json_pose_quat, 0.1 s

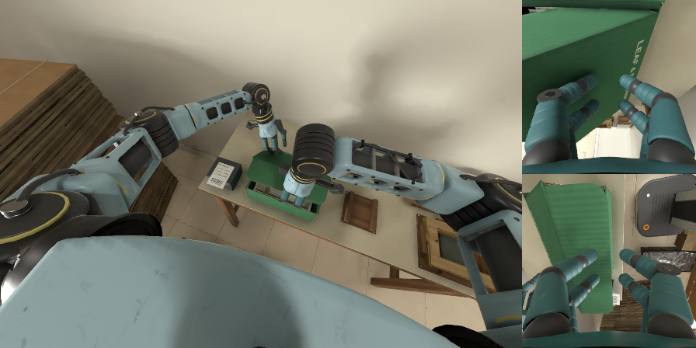R 345 -6 280, 14 0 -99, -98 11 -14, 25, tips 19 -21 131, 19 21 131, -19 21 131, -19 -21 131. L 546 90 193, -6 -42 -91, 100 -8 -4, 25, tips 19 20 131, 19 -21 131, -19 -21 131, -19 21 131. Base. Camera 119 21 729, 47 16 -87, 31 -95 0
{"right": {"position": [0.345, -0.006, 0.280], "rotation": [0.053, -0.665, 0.744, -0.047], "gripper": 0.025, "thumb": [0.019, -0.021, 0.131], "index": [0.019, 0.021, 0.131], "middle": [-0.019, 0.021, 0.131], "ring": [-0.019, -0.021, 0.131]}, "left": {"position": [0.546, 0.090, 0.193], "rotation": [0.134, 0.713, 0.667, -0.171], "gripper": 0.025, "thumb": [0.019, 0.020, 0.131], "index": [0.019, -0.021, 0.131], "middle": [-0.019, -0.021, 0.131], "ring": [-0.019, 0.021, 0.131]}, "base": [0.000, 0.000, 0.000]}

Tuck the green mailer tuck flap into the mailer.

{"right": {"position": [0.343, 0.040, 0.267], "rotation": [0.048, -0.678, 0.732, -0.049], "gripper": 0.026, "middle": [-0.019, 0.022, 0.131]}, "left": {"position": [0.545, 0.090, 0.192], "rotation": [0.134, 0.713, 0.667, -0.170], "gripper": 0.033, "index": [0.019, -0.029, 0.132]}}
